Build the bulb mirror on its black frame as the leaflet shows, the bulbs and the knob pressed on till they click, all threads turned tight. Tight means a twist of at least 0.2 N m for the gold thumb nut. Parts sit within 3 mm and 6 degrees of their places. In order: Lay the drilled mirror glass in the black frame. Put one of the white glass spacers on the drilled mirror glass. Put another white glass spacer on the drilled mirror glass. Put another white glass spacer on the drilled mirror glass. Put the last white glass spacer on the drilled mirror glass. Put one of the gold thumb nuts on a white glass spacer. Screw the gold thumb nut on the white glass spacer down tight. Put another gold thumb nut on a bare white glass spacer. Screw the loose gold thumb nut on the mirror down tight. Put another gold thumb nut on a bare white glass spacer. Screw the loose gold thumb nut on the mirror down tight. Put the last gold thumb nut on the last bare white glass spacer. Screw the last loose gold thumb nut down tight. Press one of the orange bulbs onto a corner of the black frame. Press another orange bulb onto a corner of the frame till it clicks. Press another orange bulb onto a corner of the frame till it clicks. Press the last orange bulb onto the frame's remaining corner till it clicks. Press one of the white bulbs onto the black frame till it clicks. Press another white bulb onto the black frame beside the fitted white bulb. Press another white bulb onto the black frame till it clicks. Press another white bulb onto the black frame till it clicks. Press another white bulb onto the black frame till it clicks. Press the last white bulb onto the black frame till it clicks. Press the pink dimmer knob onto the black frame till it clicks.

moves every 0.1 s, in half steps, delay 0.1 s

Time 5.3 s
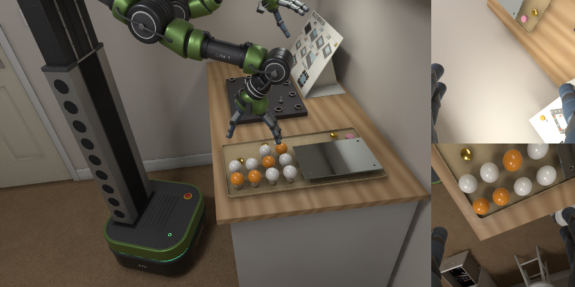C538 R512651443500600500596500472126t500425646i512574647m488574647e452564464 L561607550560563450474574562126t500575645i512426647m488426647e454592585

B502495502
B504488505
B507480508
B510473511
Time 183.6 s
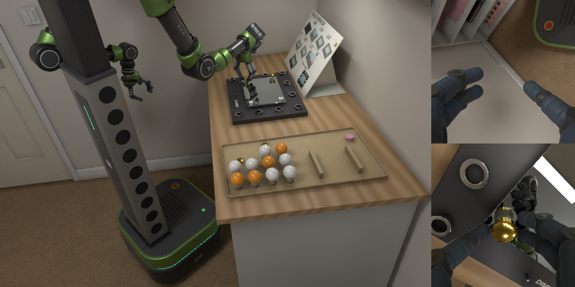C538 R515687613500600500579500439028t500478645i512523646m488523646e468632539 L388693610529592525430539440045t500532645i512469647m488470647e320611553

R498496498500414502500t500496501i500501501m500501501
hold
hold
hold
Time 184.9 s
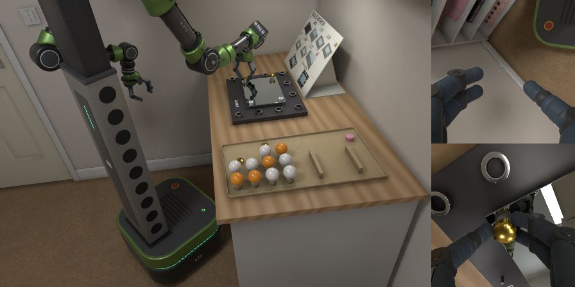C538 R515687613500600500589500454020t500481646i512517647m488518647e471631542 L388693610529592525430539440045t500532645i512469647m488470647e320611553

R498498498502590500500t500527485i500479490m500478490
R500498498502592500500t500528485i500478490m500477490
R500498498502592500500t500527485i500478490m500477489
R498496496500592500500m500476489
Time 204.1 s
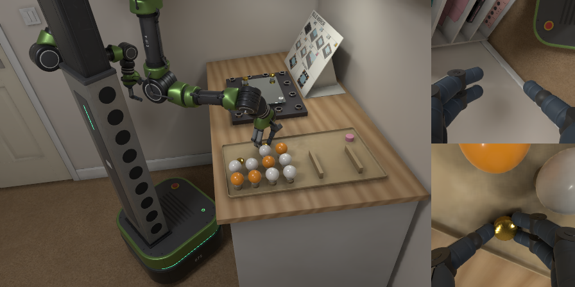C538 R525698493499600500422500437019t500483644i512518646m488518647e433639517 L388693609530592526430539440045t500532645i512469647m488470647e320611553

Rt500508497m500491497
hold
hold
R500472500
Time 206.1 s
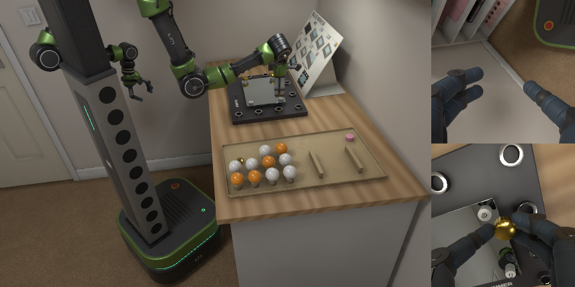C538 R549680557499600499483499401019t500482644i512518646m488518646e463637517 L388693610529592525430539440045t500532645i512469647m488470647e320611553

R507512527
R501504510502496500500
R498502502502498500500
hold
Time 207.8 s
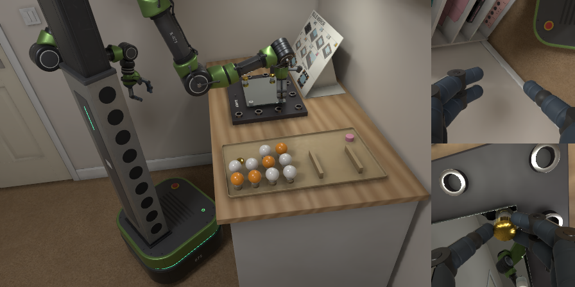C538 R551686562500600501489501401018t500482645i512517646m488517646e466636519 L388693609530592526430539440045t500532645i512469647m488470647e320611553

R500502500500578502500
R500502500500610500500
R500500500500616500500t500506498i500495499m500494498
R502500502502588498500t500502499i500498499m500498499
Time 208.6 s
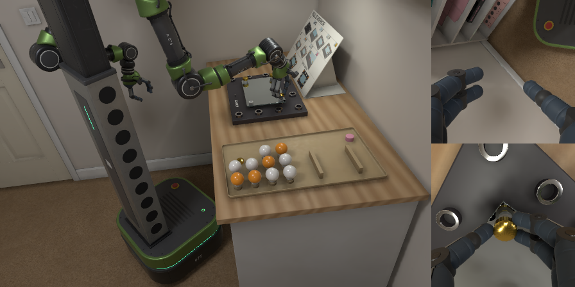C538 R551686562500600501428500430023t500480645i512519646m488520646e458638518 L388693609529592526430539440045t500532645i512469647m488470647e320611553

Rt500488500i500514500m500513500
Rt500487500i500515500m500513500
Ri500510500m500510500
Rt500495500
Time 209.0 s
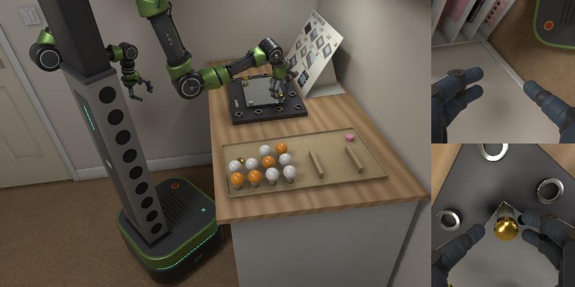C538 R551686562500600501428501431046t500469645i512531646m488531646e458638518 L388693610529592525430539440045t500532645i512469647m488470647e320611553

R498500496
R489498489
R482496480
R482494480
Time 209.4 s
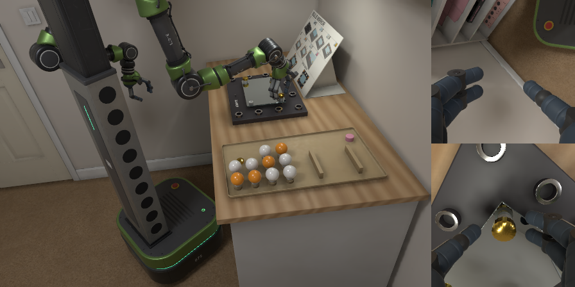C538 R550686561500600501428500431050t500466645i512533646m488533646e458638518 L388693610529592525430539440045t500532645i512469647m488470647e320611553

hold
R493498495
hold
hold
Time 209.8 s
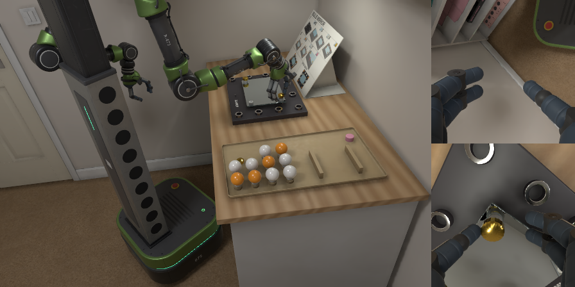C538 R548685559500600501428501431051t500466645i512533646m488533646e455639517 L388693609529592525430539440045t500532645i512469647m488470647e320611553

hold
R506498477
R509498457
R494498444
R470500447
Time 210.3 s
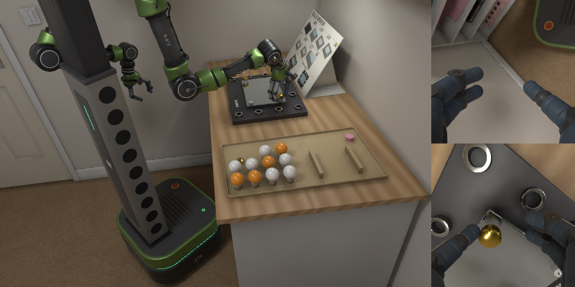C538 R549685556500600501428501431052t500465645i512533646m488533646e455639516 L388693610529592525430539440045t500532645i512469647m488470647e320611553

R448500469
R439500492t500502500
R444498524
R461498548
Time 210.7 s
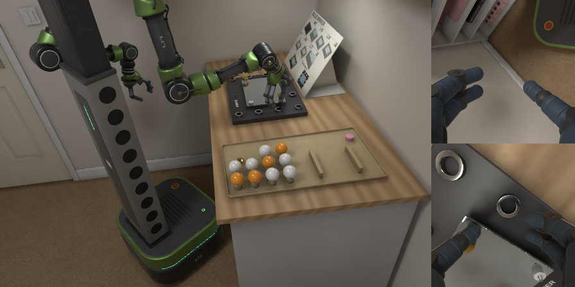C538 R542685551500600501427501431049t500468645i512533646m488533646e447639513 L388693609529592526430539440045t500532645i512469647m488470647e320611553

R492500561t500499501
R522500558t500497501
R548500537t500495501
R561500510t500491501
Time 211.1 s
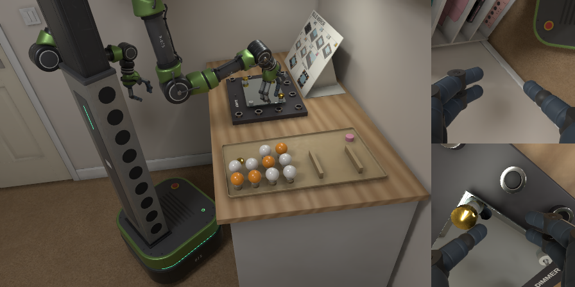C538 R541685559500600501428500430043t500473645i512533646m488533646e450639515 L387693610530592526430539440045t500532645i512469647m488470647e320611553

R560500478t500489501
R547500449t500490501
R510502439
R478500444500502500500
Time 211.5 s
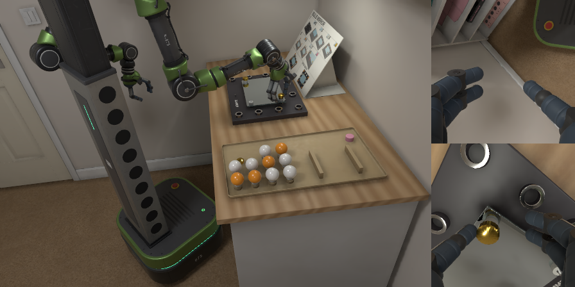C538 R549686555500600501428500430056t500461646i512533646m488533646e454639516 L388693610529592525430539440045t500532645i512469647m488470647e320611553

R452496469t500501500
R441496494t500503500
R446498526t500504500
R459498553t500506499
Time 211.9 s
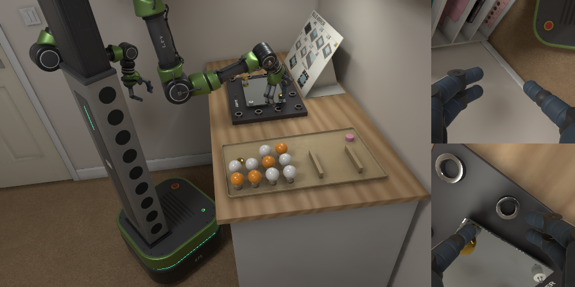C538 R542685550500600500427500432051t500465646i512533646m488533646e447639513 L388693609529592526430539440045t500532645i512469647m488470647e320611553

R489498564t500501500
R523500560
R548500537t500495501
R562500512t500491501
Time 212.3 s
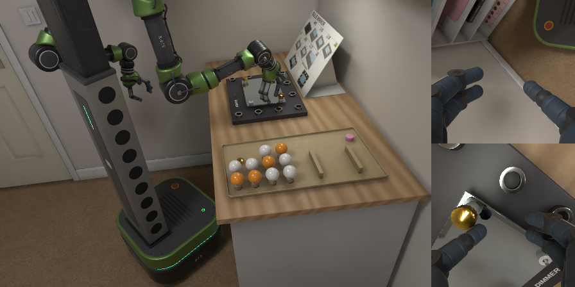C538 R541685559500600500428500431042t500474644i512533646m488533646e450639515 L387693610530592526431539440045t500532645i512469647m488470647e320611553

R560500478t500488501
R549500451t500488501
R514502438
R480500444t500500501
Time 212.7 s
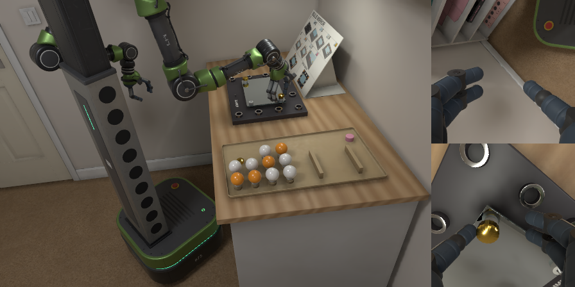C538 R549686556500600500428500431056t500460646i512533646m488533646e454639516 L388693610529592525430539440045t500532645i512469647m488470647e320611553

R452496467t500503500
R441496494t500505500
R446498526t500506499
R461500552t500505499
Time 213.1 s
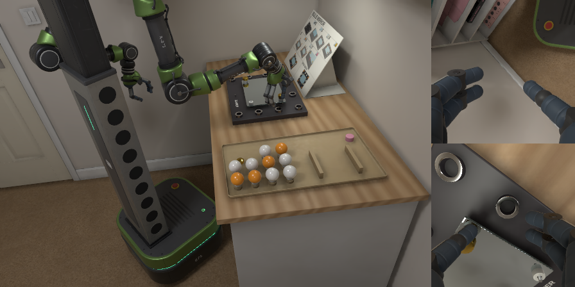C538 R542685551500600500427500432051t500466646i512533646m488533646e447639513 L388693609529592526430539440045t500532645i512469647m488470647e320611553

R493500561t500501500
R522500558
R546500537t500496501
R562500512t500492501
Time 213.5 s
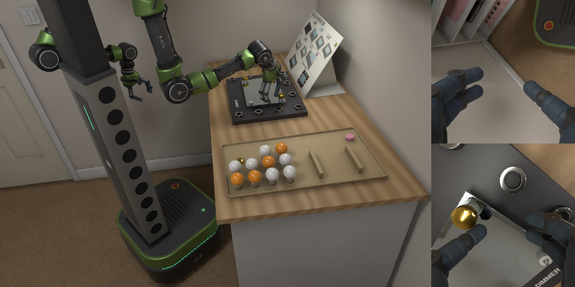C538 R541685559500600500428500431042t500474644i512533646m488533646e448639514 L387693609530592526430539440045t500532645i512469647m488470647e320611553

R560498478t500489501
R549500451t500487502
R513504436
R480504442
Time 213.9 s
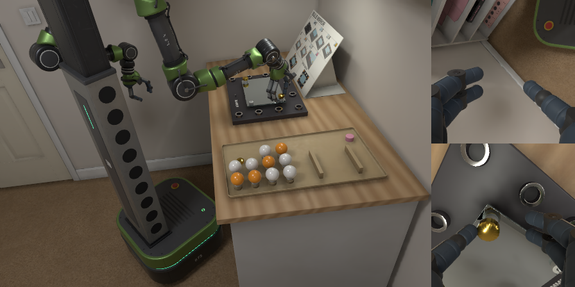C538 R549685555500600501428500431056t500460646i512533646m488533646e454639516 L388693610529592525430539440045t500532645i512469647m488470647e320611553

R454498467t500502500
R441496494t500503500
R446498526t500505499
R459498553t500504499
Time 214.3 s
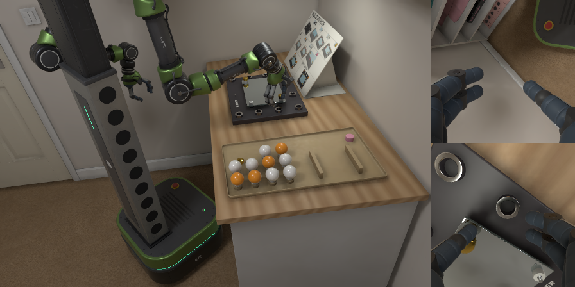C538 R543685550500600500427500432053t500463646i512533646m488533646e449639514 L388693609529592526430539440045t500532645i512469647m488470647e320611553

R491498563t500501500
R522500558
R548500537t500496501
R562500514t500493501
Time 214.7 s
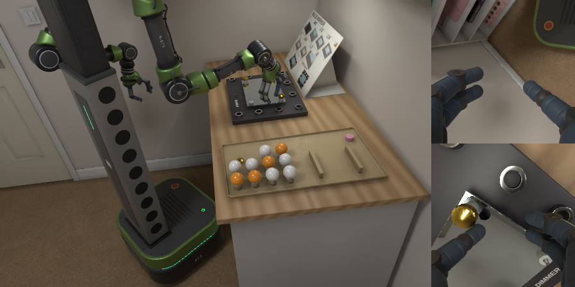C538 R541685559500600500428500431044t500472645i512533646m488533646e448639514 L387693610530592526430539440045t500532645i512469647m488470647e320611553

R554498498t500491501
Rt500491501
hold
Rt500500501
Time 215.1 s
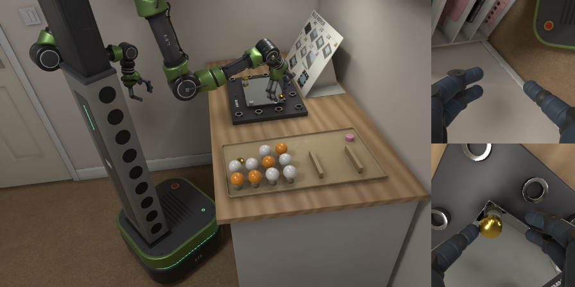C538 R548686559500600500428500431054t500462646i512533646m488533646e455639517 L388693610529592525430539440045t500532645i512469647m488470647e320611553

Rt500503500
hold
hold
hold
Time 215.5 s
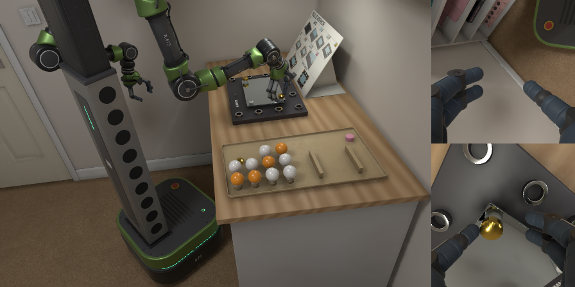C538 R548685559500600500428500431052t500464646i512533646m488533646e455639517 L388693610530592525430539440045t500532645i512469647m488470647e320611553

R500500500
hold
hold
R506502479
R510504459
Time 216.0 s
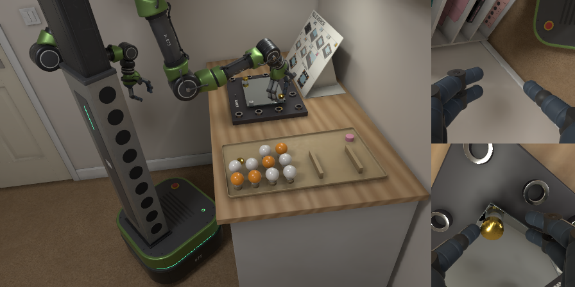C538 R548685559500600500428500431052t500464646i512533646m488533646e455639517 L388693609529592526430539440045t500532645i512469647m488470647e320611553

R494504446
R470502449t500502499
R448500469
R437500493
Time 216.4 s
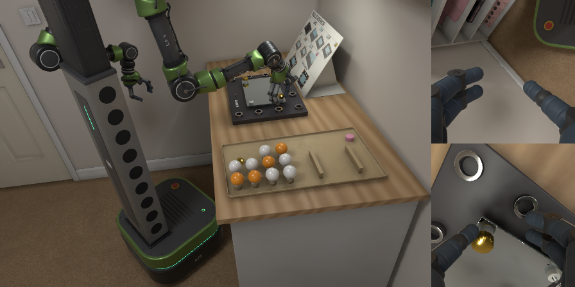C538 R548686553500600501428501431053t500463646i512533646m488533646e453639515 L388693610529592525430539440045t500532645i512469647m488470647e320611553

R442500524t500504499
R457500551t500502500
R491498561
R522500556t500497501
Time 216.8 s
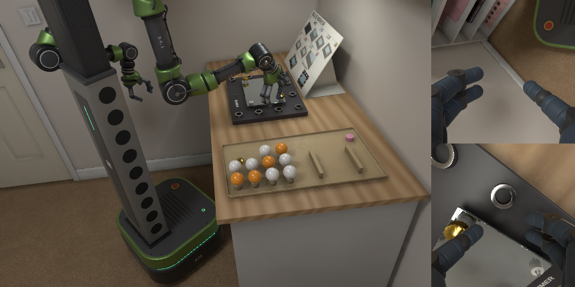C538 R540686554500600500427501431047t500469644i512533646m488533646e446639513 L388693609530592526430539440045t500532645i512469647m488470647e320611553

R548500535t500496501
R559500508t500494501
R556500476t500492501
R543500449t500494501
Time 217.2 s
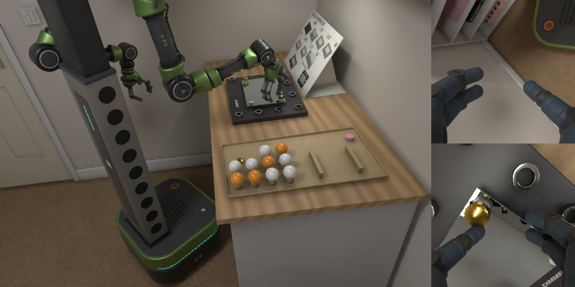C538 R544686561500600501428500430048t500468645i512533646m488533646e452639516 L387693610530592525431539440045t500532645i512469647m488470647e320611553

R509502435
R479500436t500502500
R449498459t500503500
R433498491t500504500
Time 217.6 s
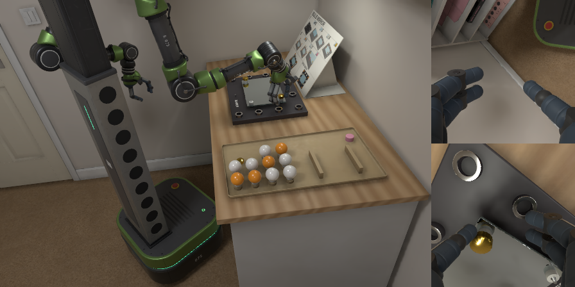C538 R547686551500600501428500431055t500461646i512533646m488533646e450639514 L388693609529592526430539440045t500532645i512469647m488470647e320611553

R441498528t500504500
R458498559
R495498569
R529500563
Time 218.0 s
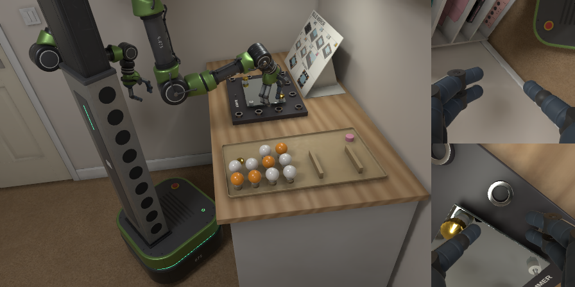C538 R539686553500600501428501431050t500466646i512533646m488533646e445639513 L388693609530592526430539440045t500532645i512469647m488470647e320611553

R556500538
R568500511
R554498496
Rt500499499
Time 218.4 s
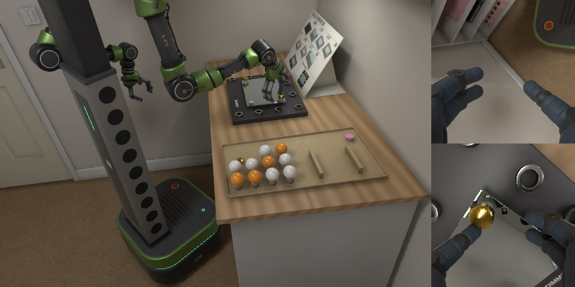C538 R545686561500600500428500431050t500466646i512533646m488533646e453639516 L388693610529592525430539440045t500532645i512469647m488470647e320611553

hold
hold
hold
R502502504500456500500t500504500i500497500m500496500
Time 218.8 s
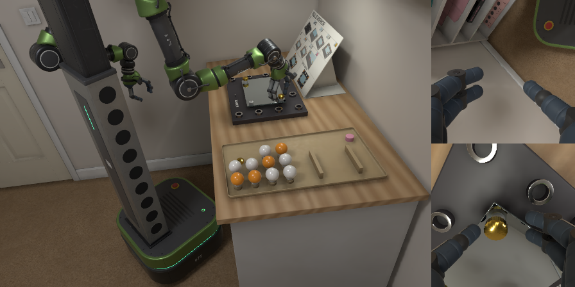C538 R549686560500600500428500431051t500465645i512533646m488533646e456639517 L388693609529592526430539440045t500532645i512469647m488470647e320611553

R507504509500412500500t500508500i500494500m500494500
R509504511500378500500t500503500i500498500m500497500
R511504513502364500500t500502500i500498500m500498500
R507502511502358500500t500504500i500496500m500495500
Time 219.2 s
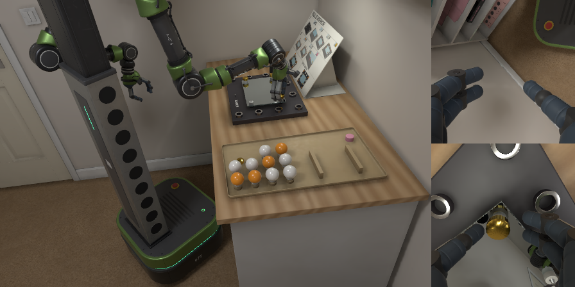C538 R550687561499600499464499407043t500470645i512530646m488529646e464637519 L388693609530592525430539440045t500532645i512469647m488470647e320611553

R505500508504356500500
R500496504504354500500m500495500
R498496502504362500500t500500501i500499500m500500501
R498496500502398502500t500503500i500497500m500497500
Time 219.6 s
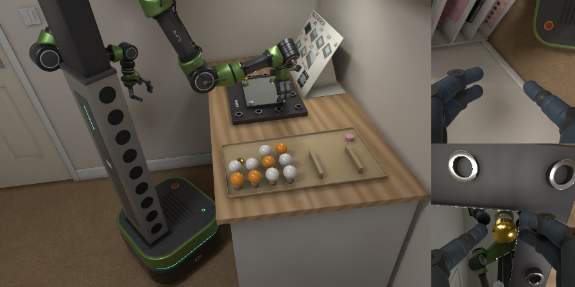C538 R551687562501600500540499408034t500474645i512526646m488524646e476633522 L388693609529592525430539440045t500532645i512469647m488470647e320611553

Rt500502500m500499500
R498496500500474502500t500503499i500498500m500496499
Rt500507498i500495499m500494498
Rt500500501i500499500m500501500
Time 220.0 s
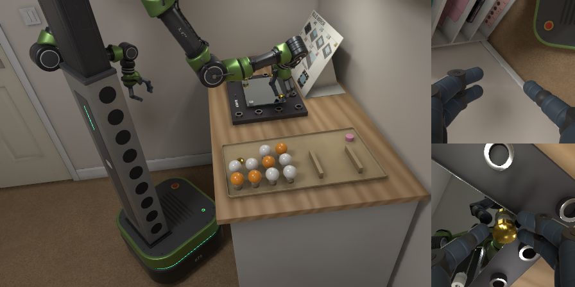C538 R551687562500600501569500427030t500476645i512524646m488523646e480631524 L388693610529592525430539440045t500532645i512469647m488470647e320611553

Rt500499501i500500501m500502501
Rt500501501i500498501m500498501
R498500500500502500500t500505500i500496500
R498500500500510500500i500495500m500495500
